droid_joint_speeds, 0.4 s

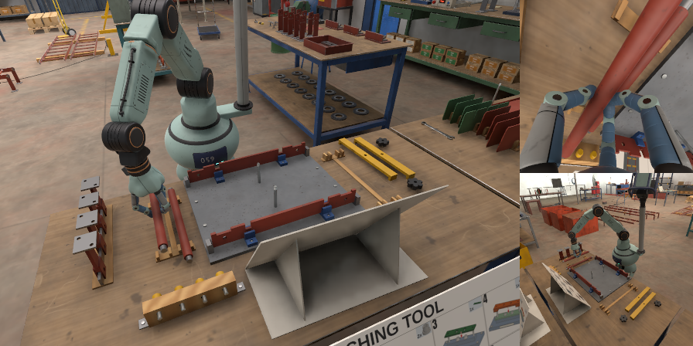R joints 30 32 96 12 49 -129, 442 -234 78, 0 11 -99, -2 99 11, 14, tips 0 -24 147, 6 8 141, -6 8 141. Torso joints 279. Base. Camera 1174 -179 676, -77 27 -58, 36 93 -4

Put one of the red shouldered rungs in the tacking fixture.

[-0.24, -0.33, 0.24, -0.03, 0.05, 0.27, 1.00, 0.000, 0.002, -0.003, 0.000, 0.000, 0.000, 0.000, 0.000, 0.000, 0.000, 0.000, 0.000, 0.000]
